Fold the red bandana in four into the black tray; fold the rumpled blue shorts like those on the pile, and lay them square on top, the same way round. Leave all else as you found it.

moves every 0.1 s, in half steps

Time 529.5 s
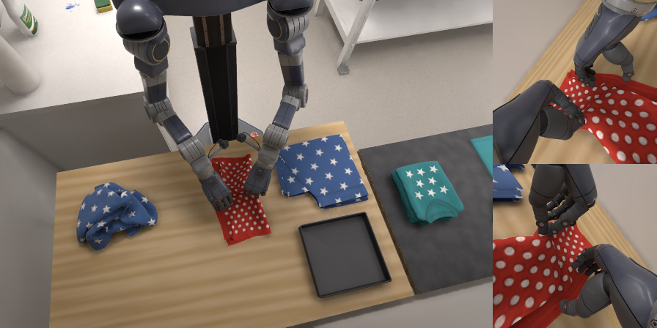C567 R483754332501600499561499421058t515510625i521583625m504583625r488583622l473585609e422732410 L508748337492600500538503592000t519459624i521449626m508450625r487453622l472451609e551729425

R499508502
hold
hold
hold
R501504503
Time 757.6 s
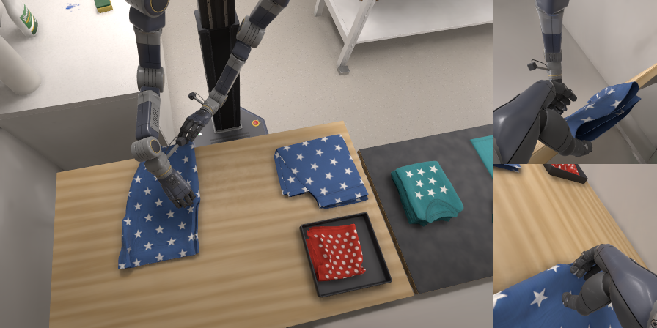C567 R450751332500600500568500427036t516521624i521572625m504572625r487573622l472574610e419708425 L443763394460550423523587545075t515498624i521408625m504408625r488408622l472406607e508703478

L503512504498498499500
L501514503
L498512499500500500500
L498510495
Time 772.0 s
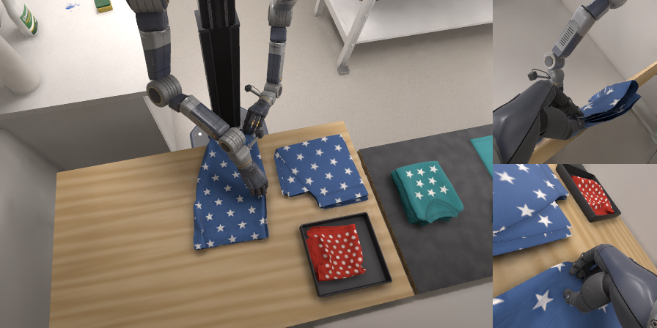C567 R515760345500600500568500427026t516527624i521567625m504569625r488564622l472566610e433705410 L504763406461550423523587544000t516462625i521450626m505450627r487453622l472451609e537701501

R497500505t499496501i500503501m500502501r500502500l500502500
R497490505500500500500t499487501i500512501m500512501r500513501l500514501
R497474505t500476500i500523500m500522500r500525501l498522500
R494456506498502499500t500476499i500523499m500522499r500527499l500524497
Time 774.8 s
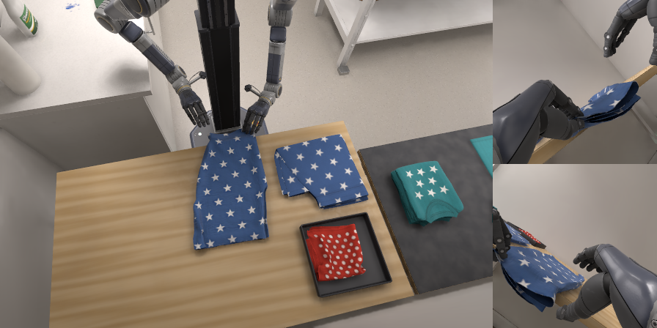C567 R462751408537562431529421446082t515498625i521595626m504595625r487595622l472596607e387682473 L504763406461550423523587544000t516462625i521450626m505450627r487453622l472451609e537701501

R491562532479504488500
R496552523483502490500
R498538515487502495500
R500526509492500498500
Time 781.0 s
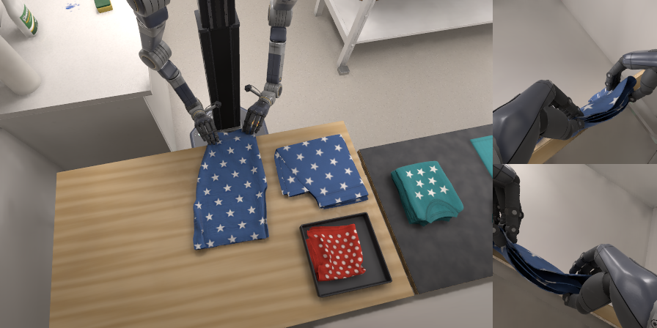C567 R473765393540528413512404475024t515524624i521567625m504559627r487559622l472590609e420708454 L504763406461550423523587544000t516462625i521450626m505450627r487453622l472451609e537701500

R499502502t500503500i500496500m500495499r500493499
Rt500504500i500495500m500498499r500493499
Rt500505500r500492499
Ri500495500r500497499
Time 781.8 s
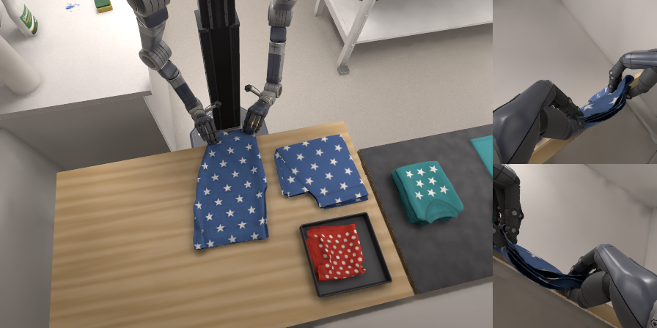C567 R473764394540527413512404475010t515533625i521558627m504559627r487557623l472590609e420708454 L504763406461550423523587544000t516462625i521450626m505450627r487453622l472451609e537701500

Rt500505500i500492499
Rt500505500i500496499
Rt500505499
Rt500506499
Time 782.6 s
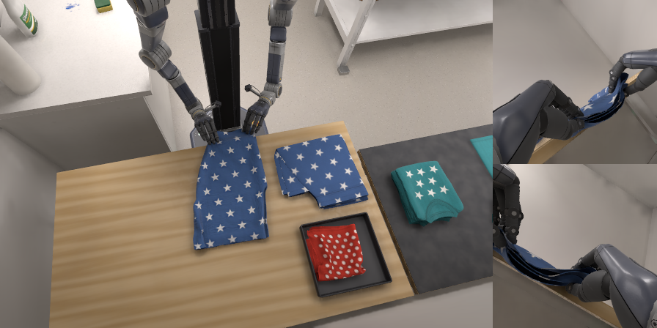C567 R473764394540527413512404475004t515540625i522558627m504559627r487557623l472590609e420708454 L504763406461550423523587544000t516462625i521450626m505450627r487453622l472451609e537701500

Rt500507499
hold
Rt500509497i499489497m501495498r501496498
Rt502524489i498481493m501490496r501494497l501499500
Rt505537478i498473488m501486493r501492497l501498501
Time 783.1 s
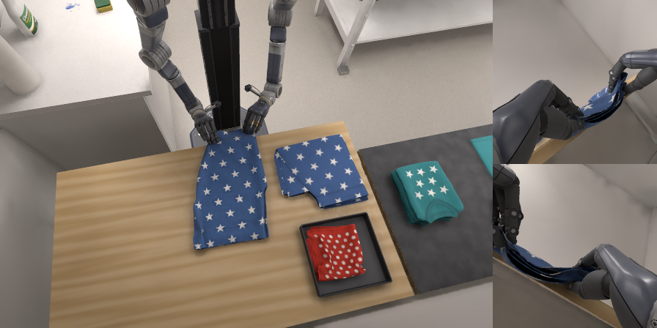C567 R473764394541527413512404475000t515543625i521558627m504559626r487556622l472589609e420708454 L504763406461550423523587544000t516462625i521450626m505450627r487453622l472451609e537701500

Rt506540475i498471486m501486493r501493497l501498501
Rl501498501
R497506501r501493497l501499500
Rr501494497
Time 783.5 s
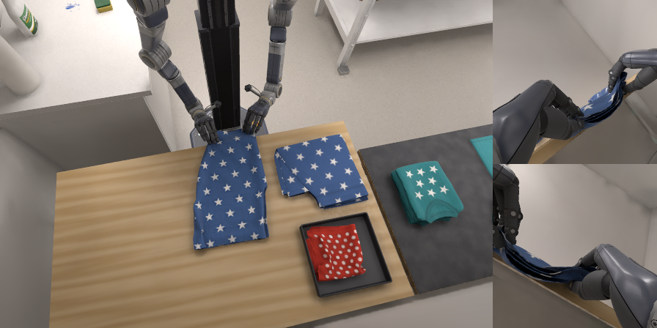C567 R473764394540527413512404476000t515544624i521558627m505558626r487555622l472587610e419708454 L504763406461550423523587544000t516462625i521450626m505450627r487453622l472451609e537701500

R498506503
Rl500499500
R496506503
R496504503
R497504505l500499500
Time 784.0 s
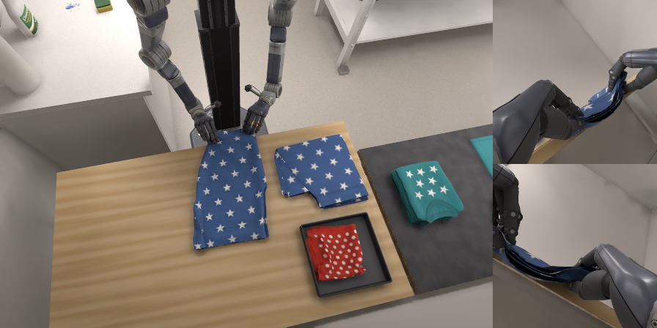C567 R473764394541527413512404476000t515544624i521559627m505558626r488554621l472586610e419707454 L504763406461550423523587544000t516462625i521450626m505450627r487453622l472451609e537701500

R496506507
hold
R497504505l501499500
R496504507
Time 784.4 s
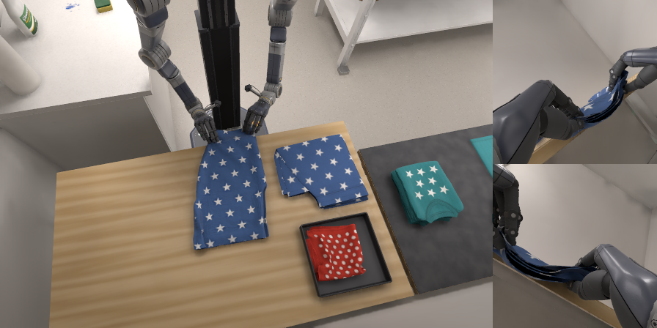C567 R473764395541527413512404476000t516544624i521559627m505558626r488554621l472585610e419707454 L504763406461550423523587544000t516462625i521450626m505450627r487453622l472451609e537701500

R496504507
R496504507
R496504507
R496504507
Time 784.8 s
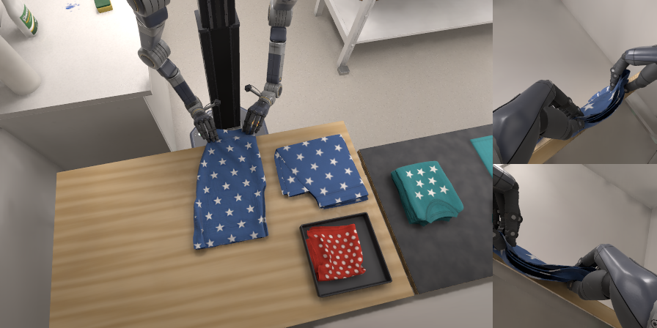C567 R472764396540527413512404475000t516544624i521559627m505558626r488552621l473584610e419707455 L504763406461550423523587544000t516462625i521450626m505450627r487453622l472451609e537701501

hold
R497504505e496500495
R496504507
R496504507
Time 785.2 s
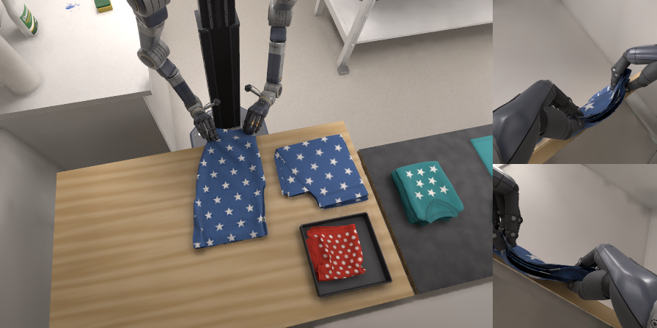C567 R472764396541527413512404475000t516544624i521558627m505558626r488552620l473584610e418707454 L504763406461550423523587544000t516462625i521450626m505450627r487453622l472451609e537701501

R497502505
R497500505
hold
R498500503
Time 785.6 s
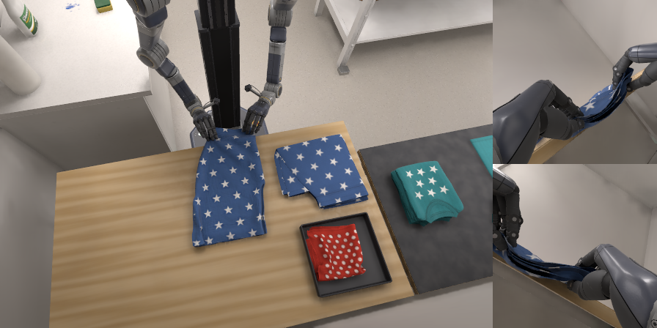C567 R471764397540528413512404475000t516544624i522558627m505558626r488551620l473584610e417707455 L504763406461550423523587544000t516462625i521450626m505450627r487453622l472451609e537701501

R498500503
R497500505
hold
R498500503
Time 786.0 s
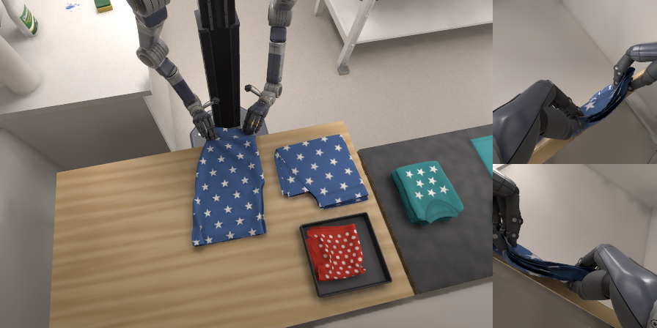C567 R471764398540528413512404475000t516544624i522558627m505558626r488551620l473584610e417707455 L504763406461550423523587544000t516462625i521450626m505450627r487453622l472451609e537701501

R500498504
R499498506
R498500503
hold
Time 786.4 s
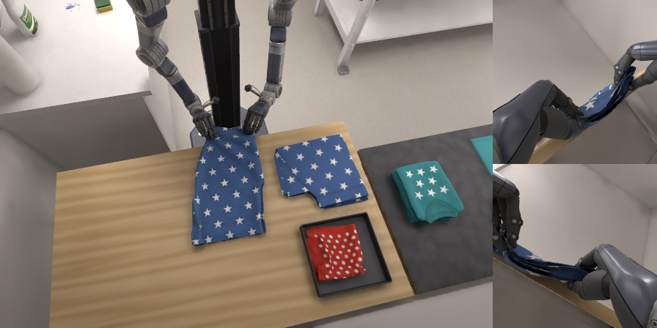C567 R471764399540528413512404475000t516544624i522558627m505558626r488551620l473584610e417707456 L504763406461550423523587544000t516462625i521450626m505450627r487453622l472451609e537701501

hold
hold
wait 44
Le511500501
Le528500500
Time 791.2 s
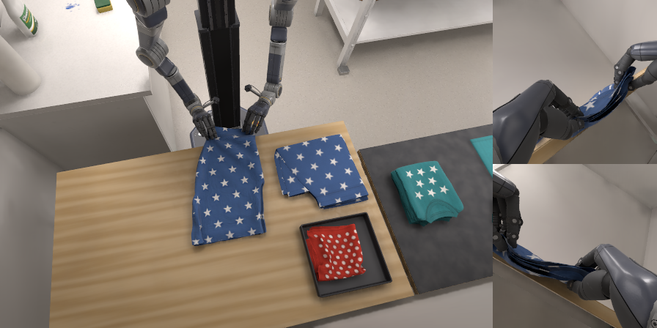C567 R471764399540528413512404475000t516544624i522558627m505558626r488551620l473584610e417707456 L504763406461550423523587544000t516462625i521450626m505450627r487453622l472451609e538701501

Le541500496
Le545500493
Le544500490
Le544500488
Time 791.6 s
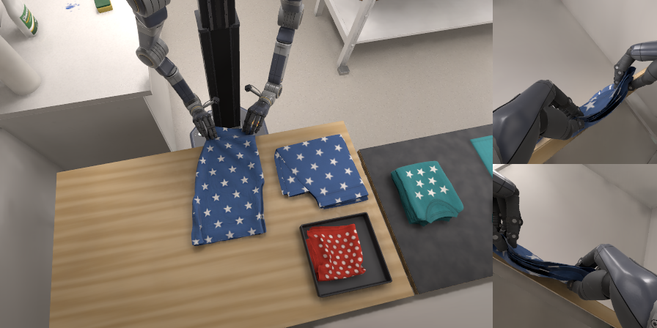C567 R471764399540528413512404475000t516544624i522558627m505558626r488551620l473584610e417707456 L504763406461550423523587544000t516462625i521450626m505450627r487453622l472451609e547701499

Le543500485
Le542500482
Le540498479
Le539498476
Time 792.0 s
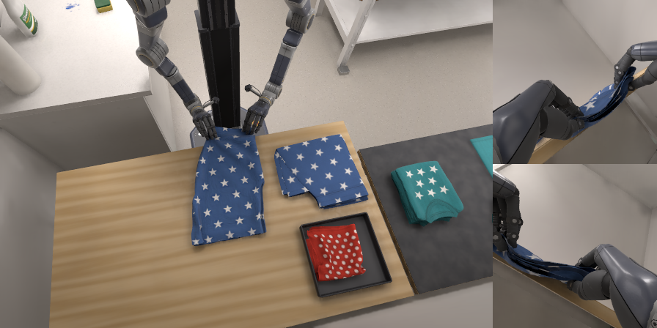C567 R471764399540528413512404475000t516544624i522558627m505558626r488551620l473584610e417707456 L504763406461550423523587544000t516462625i521450626m505450627r487453622l472451609e556701495

Le537498475
Le535500474
Le535498471
Le534498468
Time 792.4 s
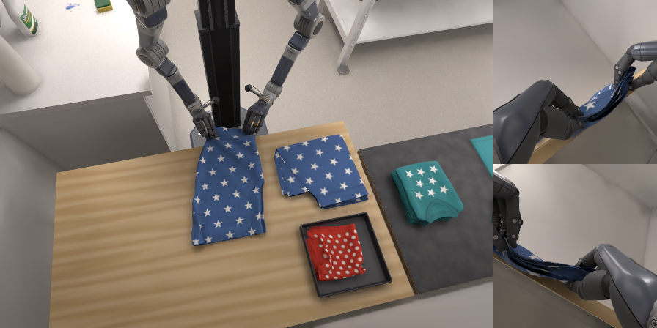C567 R471764399540528413512404475000t516544624i522558627m505558626r488551620l473584610e417707456 L504763406461550423523587545000t516462625i521450626m505450627r487453622l472451609e564701489

Le531498465
Le528498463
Le526498462
Le524498461
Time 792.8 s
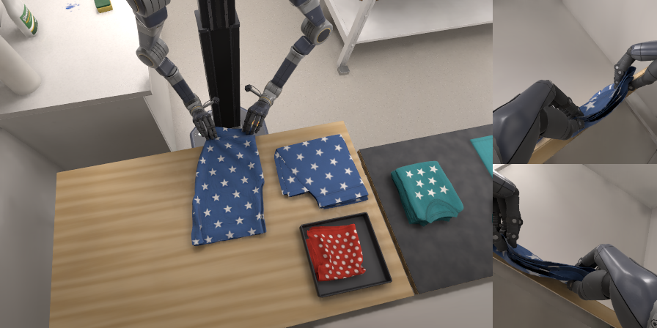C567 R471764399540528413512404475000t516544624i522558627m505558626r488551620l473584610e417707456 L504763406461550423523587545000t516462625i521450626m505450627r487453622l472451609e570701481

hold
Re512498516
Re518498526
Re519498524
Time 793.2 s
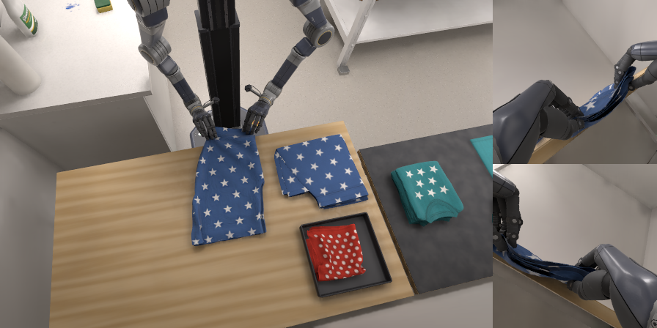C567 R471764399540528413512404475000t516544624i522558627m505558626r488551620l473584610e419706458 L504763406461550423522587544000t516462625i521450626m505450627r487453622l472451609e572701478

Re516498520
Re518498521 L500500500
R499498502e515496522 L500498500
R500490500503500499500e502492524 L500492500503500499500
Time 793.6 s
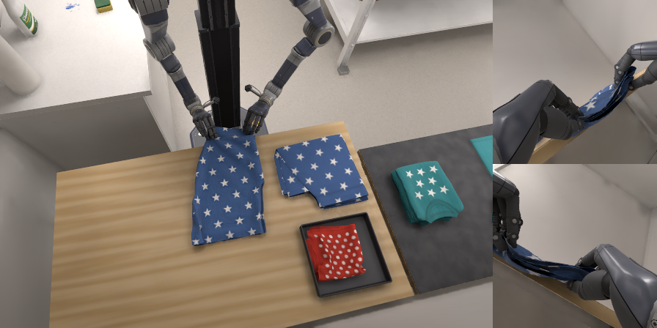C567 R471764399540528413512404474000t516544624i522558627m505558626r488551620l473584610e422706463 L504763406461550423522587545000t516462625i521450626m505450627r487453622l472451609e572701478

R501482498504500500500e485486531 L501482498504500500500
R499470497506500501500 L501470494506500501500e528482507
R499458493510500503500r500499500 L502462492511500501500e534476510
R500446488512500502500 L501452489512500502500e537472516
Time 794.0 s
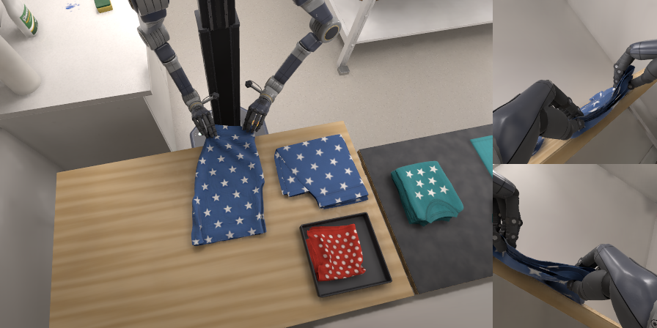C567 R471757397540535415514406468000t516544624i522558627m505558626r488550620l473584610e417701472 L505756405460555426522583551000t516462625i521450626m505450627r487453622l472451609e577697480

R499440486512500502500 L503446486514500503500e536470518
R500436484514500503500r500499500 L504442484514500503500e533468519
R502436480514500503500 L505442482512500502500
R505440480512500502500 L506444481511500504500
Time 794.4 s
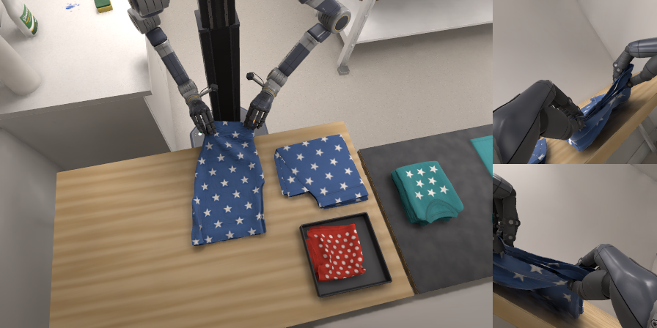C567 R471745394539543419516410459000t516544624i522558627m505558626r488549620l473584610e410692482 L505746402459561432520579558000t516462625i521450626m505450627r487453622l472451609e585690484

R506440478511500501500r500498500 L507446476511500504500
R505440475511500501500 L507446474512500502500
R507442472511500501500 L508446473511500501500e513482514
R508444470511500501500r500498499 L508448470510500503500e508486511
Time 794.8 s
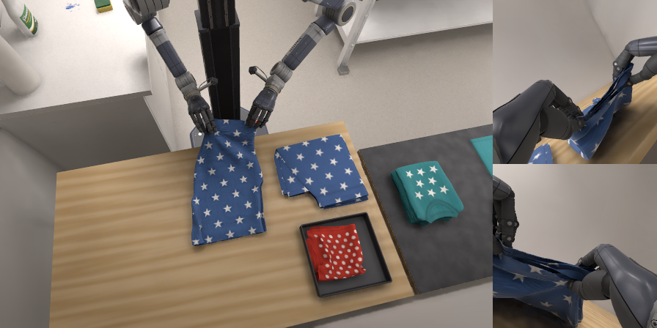C567 R473731388538552424518415451000t516544624i522558627m505558626r488548620l473584610e407686487 L507733395457566438518573566000t516462625i521450626m505450627r487453622l472451609e588685488

R508446470511500501500 L509448468510500503500e500492516
R509446468511500501500 L511448467511498501500e491498520
R507446467510500503500 L510450466511498501500e480506523
R508446465510502503500 L508450465510500503500e464518528
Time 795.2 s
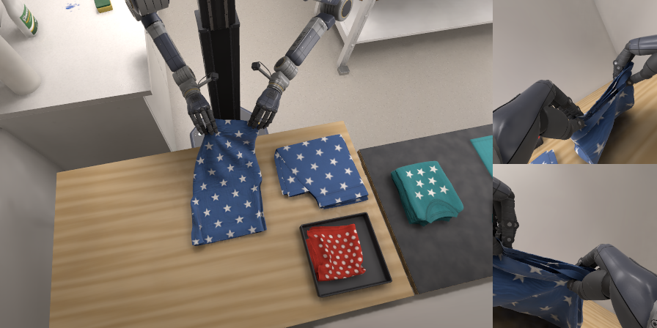C567 R475722381537558428519419445000t516544624i522558627m505558626r488547619l473584610e408684490 L509723389457570443517568571000t516462625i521450626m505450627r487453622l472451609e586685492

R508448465509502500500 L511450465510500503500
R508446465509500500500 L510450466510500503500
R509446468508500502500 L510448466508500502500
R509446468508500502500 L510448466509500500500
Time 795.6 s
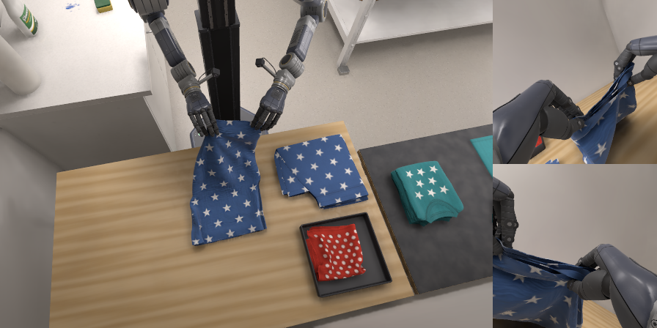C567 R477710374536564432520424439000t515544624i522558627m505558626r488547619l473584610e415687490 L512712381455573448515564576000t516462625i521449626m505450627r487453622l472451609e568694499

R509446468509500500500 L510450469509500500500
R511446467509500500500 L510450469508500502500
R511446467508500502500 L510450469508500502500
R510444469508500502500 L512450470509500500500
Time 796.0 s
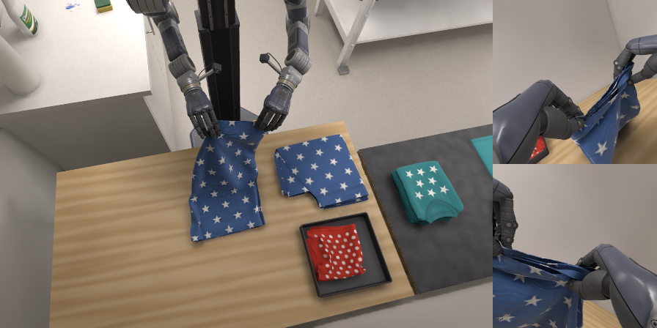C567 R480699367535569437521428434000t515544624i522558627m505558626r488547619l473584610e428693488 L514701374454575453514559579000t516462625i521449626m505450627r487453622l472451609e554703491

R510444469508500502500 L512448470509500500500
R509446468507498499500 L510448469508500502500
R509446468507498499500 L510448469508500502500
R510444469506500501500 L510448469509500500500
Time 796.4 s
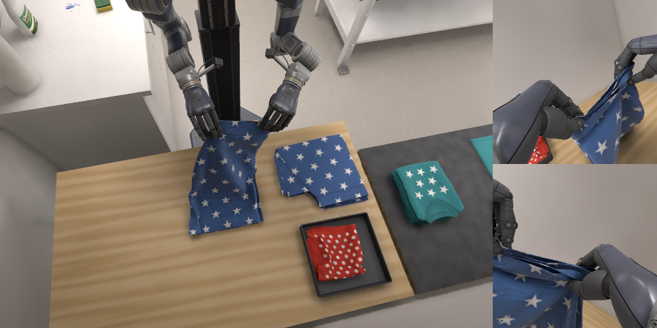C567 R482686359534574442523433429000t515544624i522558627m505558626r488546619l473584610e439702475 L517688366453577458513553584000t516461625i521449626m505451627r487453622l472451609e539710472

R510444469506500501500 L509448471509500500500
R509446471506500501500 L509448471508502502500
R508446473506500501500 L511448472506502501500
R510444474506500501500 L511446472506500501500
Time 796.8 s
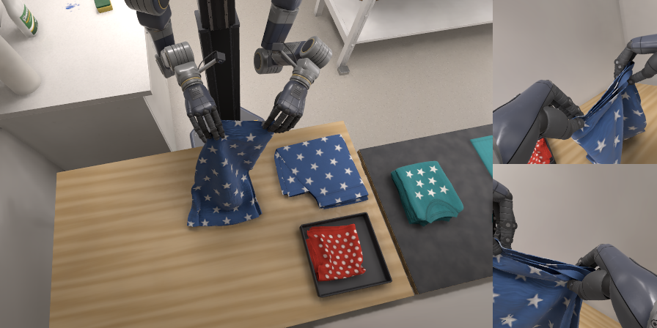C567 R485675352533577445523437426000t515544624i522558627m505558626r488546619l473584610e434710447 L520677359452579463513549586000t516461625i521449626m505451627r487453622l472451609e524708447

R511444472506500501500 L512446475506500501500
R512444475506500501500 L512446475504500500500e475456406
R512442475506500501500 L512446475504500500500e482452414
R513440477 L513444477504500500500e499454424
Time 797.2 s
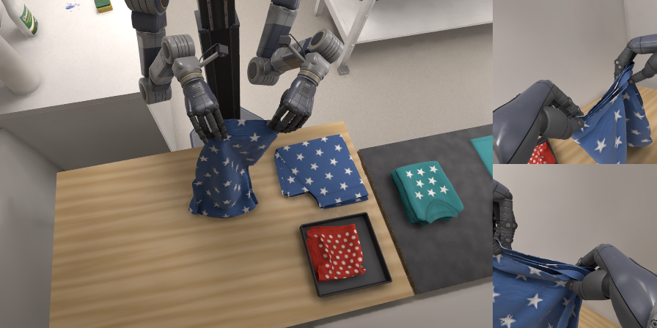C567 R487663345532580449524441423000t515544624i522558627m505558626r488546619l473584610e425705412 L522666353451580466513545588000t516461625i521449626m505451627r487453622l472451609e519699427

R513440477503500502500 L514444478504500500500e511456431
R512440479503500502500 L513444480504500500500
R513438480503500499500 L513442480503500502500
R513440480503500499500 L513442480503500502500
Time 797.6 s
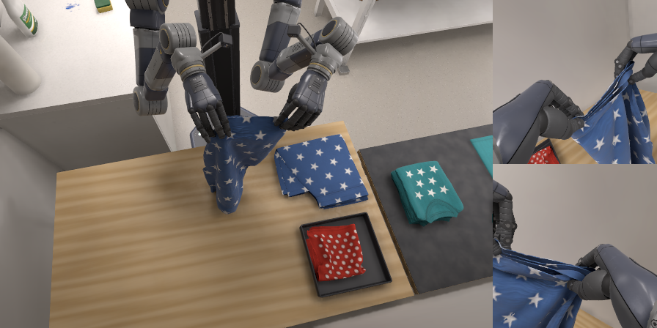C567 R490651340532581452524444421000t515544624i522558627m505558626r488546619l473584610e427693391 L525653348450581469512542590000t516461625i521449626m505451627r487453622l472451609e521688413

R513440482503500502500e512438433 L513444480
R513440482e505432438 L513444482503498499500
R513442482502500501500e507436447 L513442482
R513442482503500499500 L513442482502500501500
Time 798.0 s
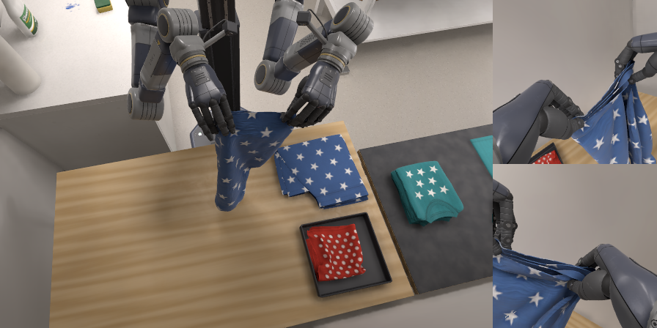C567 R493639336531583454525446420000t515544624i522558627m505558626r488546619l473584610e430679378 L528641343450582470512540591000t516461625i521449626m505451627r487453622l472451609e524677402

R513442485 L513444485
R511448488 L514450487502500501500
R509456491502500501500 L512458491
R507468495 L507468495
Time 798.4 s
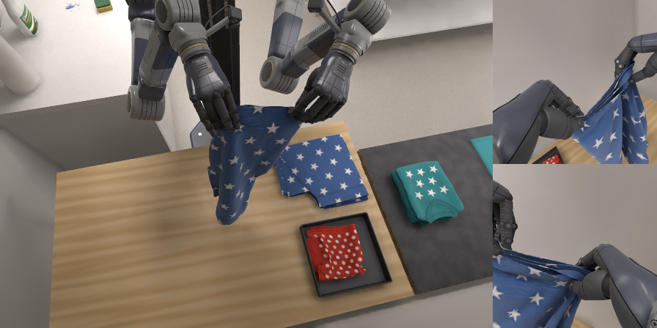C567 R496629332531584455525447419000t515544624i522558627m505558626r488546619l473584610e434668371 L530631340450582472512539591000t516461625i521449626m505450627r487453622l472451609e527667396

R504478497 L504478497500500500500
R500488500
hold
hold
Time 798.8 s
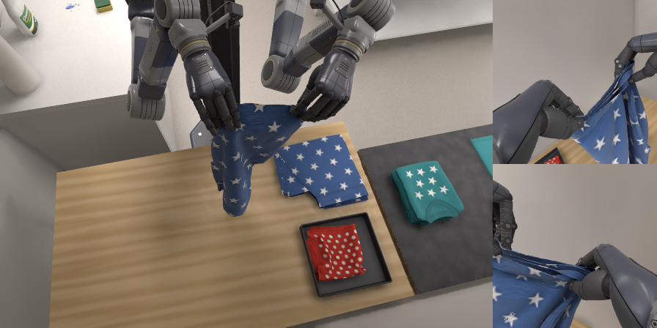C567 R496627332531584455525447419000t515544624i522558627m505558626r488546619l473584610e435665370 L531630339450582472512539591000t516461625i521449626m505451627r487453622l472451609e528664395

hold
L501498503
hold
hold
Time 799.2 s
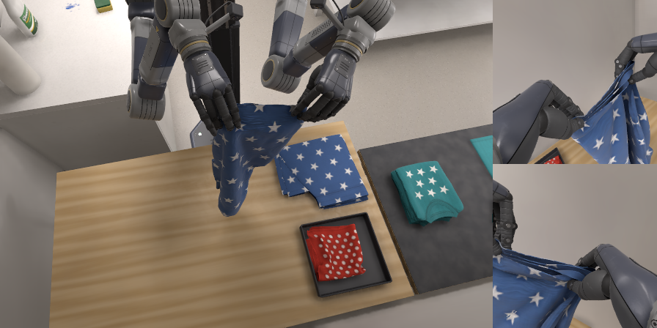C567 R496627332531584455525447419000t515544624i522558627m505558626r488546619l473584610e435665370 L531630339450582472512539591000t516461625i521449626m505451627r487453622l472451609e528664395

hold
hold
hold
hold
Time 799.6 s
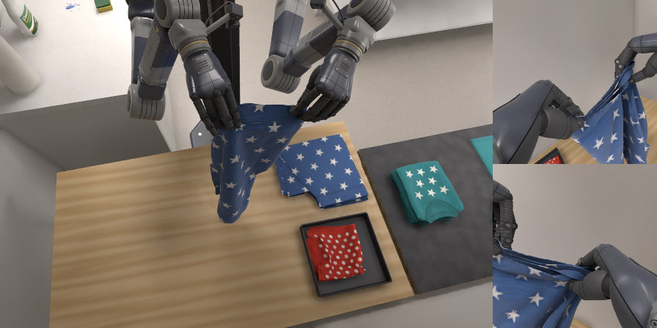C567 R496627332531584455525447419000t515544624i522558627m505558626r488546619l473584610e435665370 L531629339450582472512539591000t516461625i521449626m505451627r487453622l472451609e528664395

hold
hold
hold
hold
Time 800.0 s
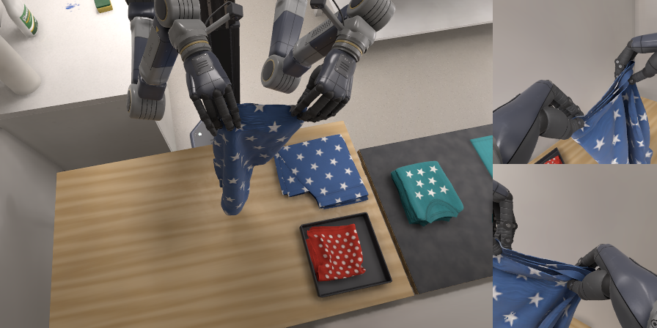C567 R496627332531584455525447419000t515544624i522558627m505558626r488546619l473584610e435665370 L531629339450582472512539591000t516461625i521449626m505451627r487453622l472451609e528664395

hold
hold
hold
hold
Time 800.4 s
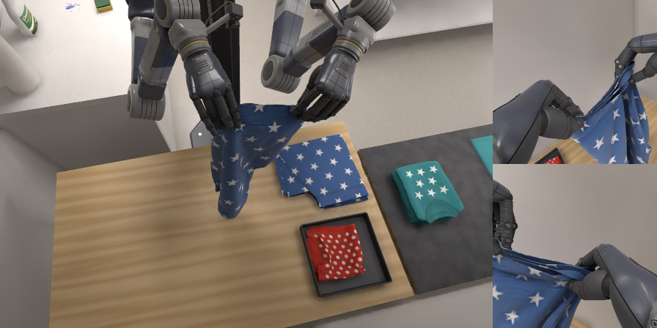C567 R496627332531584455525447419000t515544624i522558627m505558626r488546619l473584610e435665370 L531629339450582472512539591000t516461625i521449626m505451627r487453622l472451609e528664395

hold
hold
hold
hold
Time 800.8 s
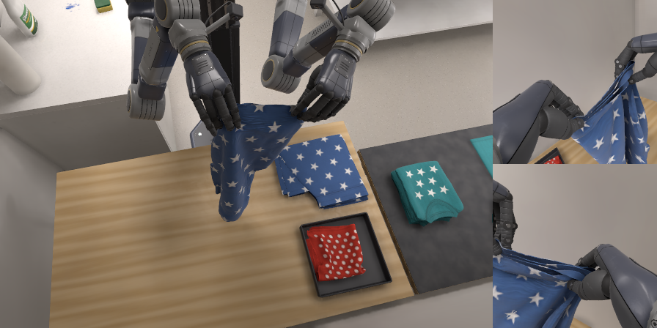C567 R496627332531584455525447419000t515544624i522558627m505558626r488546619l473584610e435665370 L531629339450582472512539591000t516461625i521449626m505451627r487453622l472451609e528664395

hold
hold
hold
hold
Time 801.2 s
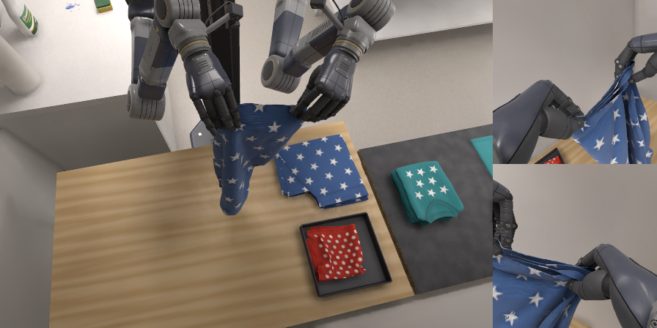C567 R496627332531584455525447419000t515544624i522558627m505558626r488546619l473584610e435665370 L531629339450582472512539591000t516461625i521449626m505451627r487453622l472451609e528664395

hold
hold
hold
hold
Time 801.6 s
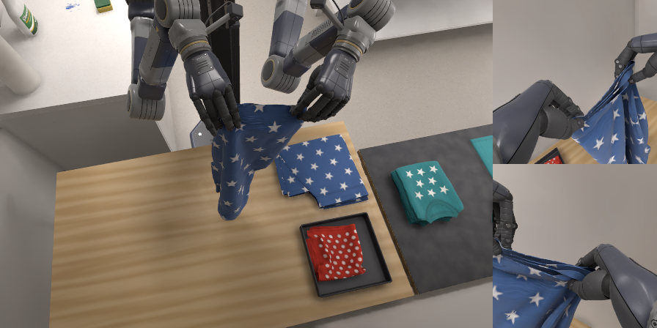C567 R496627332531584455525447419000t515544624i522558627m505558626r488546619l473584610e435665370 L531629339450582472512539591000t516461625i521449626m505451627r487453622l472451609e528664395

hold
hold
hold
hold
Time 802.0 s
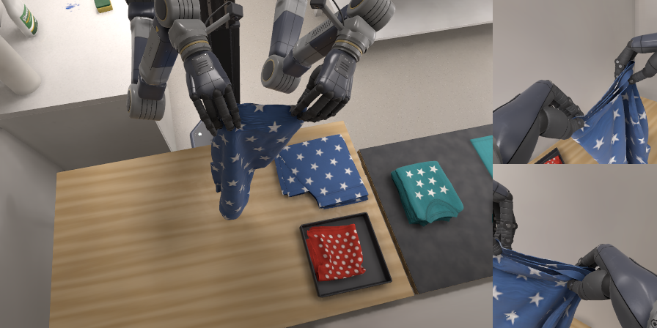C567 R496627332531584455525447419000t515544624i522558627m505558626r488546619l473584610e435665370 L531629339450582472512539591000t516461625i521449626m505451627r487453622l472451609e528664395

hold
hold
hold
hold
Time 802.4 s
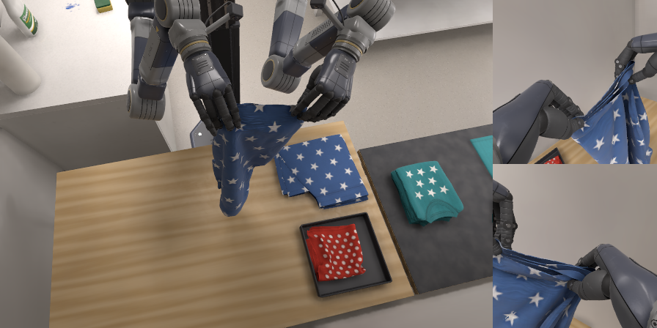C567 R496627332531584455525447419000t515544624i522558627m505558626r488546619l473584610e435665370 L531629339450582472512539591000t516461625i521449626m505451627r487453622l472451609e528664395

hold
hold
hold
hold
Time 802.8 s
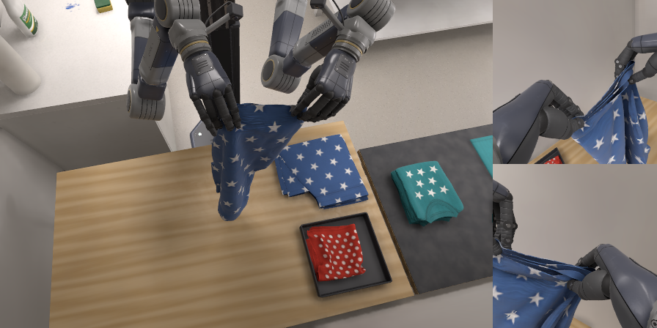C567 R496627332531584455525447419000t515544624i522558627m505558626r488546619l473584610e435665370 L531629339450582472512539591000t516461625i521449626m505451627r487453622l472451609e528664395

hold
hold
hold
hold
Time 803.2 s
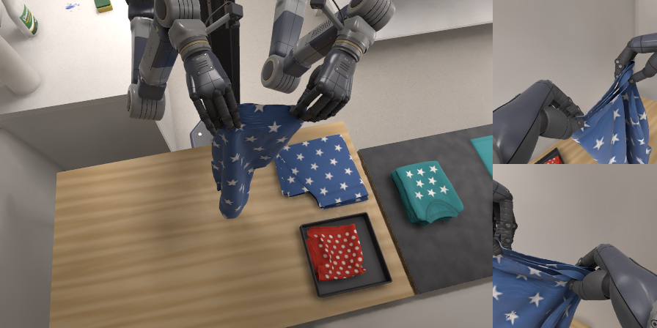C567 R496627332531584455525447419000t515544624i522558627m505558626r488546619l473584610e435665370 L531629339450582472512539591000t516461625i521449626m505451627r487453622l472451609e528664395

hold
hold
hold
hold
